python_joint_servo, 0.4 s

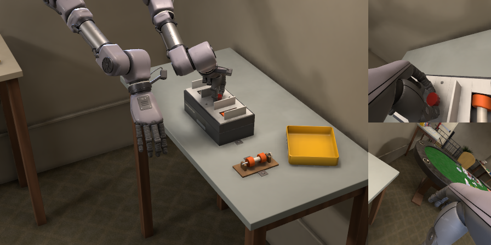R joints 41 -18 26 147 35 -151, 621 44 166, 0 0 -100, 100 0 0, 96, tips 15 -12 123, 26 105 124, 5 106 125, -16 106 122, -40 102 103. L joints 14 -2 55 -24 -99 144, 373 340 106, 1 0 -100, 77 -64 1, 13, tips 14 -27 124, 22 -65 126, 5 -45 63, -12 -43 55, -28 -40 51. Torso joints 761. Base. Camera 1946 -332 1124, -79 28 -55, 35 94 -2
right.servo_j([0.715, -0.317, 0.459, 2.569, 0.612, -2.633])
right.gripper.move(0.096)
right.move_thumb(0.015, -0.012, 0.123)
right.move_index(0.026, 0.105, 0.124)
right.move_middle(0.005, 0.106, 0.125)
right.move_ring(-0.016, 0.106, 0.122)
right.move_little(-0.040, 0.102, 0.103)
left.servo_j([0.252, -0.034, 0.954, -0.424, -1.720, 2.514])
left.gripper.move(0.013)
left.move_thumb(0.014, -0.027, 0.124)
left.move_index(0.022, -0.065, 0.126)
left.move_middle(0.005, -0.045, 0.063)
left.move_ring(-0.012, -0.043, 0.055)
left.move_little(-0.028, -0.040, 0.051)
torso.move(0.761)
base.move(0.000, 0.000, 0.000)

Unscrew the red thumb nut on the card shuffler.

left.servo_j([-0.059, -0.065, 1.274, -0.760, -1.225, 1.707])
left.gripper.move(0.021)
left.move_thumb(0.014, -0.021, 0.124)
left.move_index(0.023, -0.070, 0.126)
left.move_middle(0.005, -0.043, 0.070)
left.move_ring(-0.012, -0.042, 0.062)
left.move_little(-0.028, -0.039, 0.055)
